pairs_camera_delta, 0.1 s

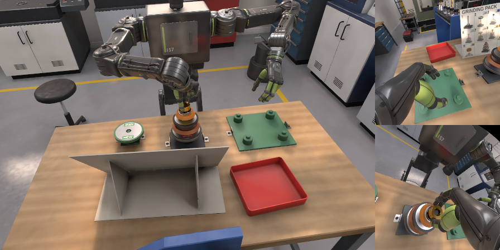R -14 -76 891, 6 75 66, 24 -65 72, 32, tips 13 23 124, 24 69 125, 6 71 125, -10 43 56, -22 42 51. L 293 -130 990, -43 74 52, -21 -64 74, 62, tips 15 -8 125, 24 -85 125, 6 -85 125, -10 -40 66, -21 -39 60. Base. Camera 723, -4 -75 -66

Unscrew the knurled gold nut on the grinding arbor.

R: position x=-2 y=+0 z=-1 rotation rx=-1.1 ry=-19.2 rz=-16.0 grip=-15 thumb thumb_x=+4 thumb_y=+19 thumb_z=-5 index index_x=-2 index_y=-10 index_z=-3 middle middle_x=+0 middle_y=-14 middle_z=-5 ring ring_x=+0 ring_y=+0 ring_z=+0 little little_x=+0 little_y=+0 little_z=+0 | L: position x=+0 y=-1 z=-1 rotation rx=-0.1 ry=+0.0 rz=+0.0 thumb thumb_x=+0 thumb_y=+1 thumb_z=+0 index index_x=+0 index_y=+1 index_z=+0 middle middle_x=+0 middle_y=+0 middle_z=+0 ring ring_x=+0 ring_y=+0 ring_z=+1 little little_x=+0 little_y=+0 little_z=+0 | base forward=+0 left=+0 turn_left=+0.0
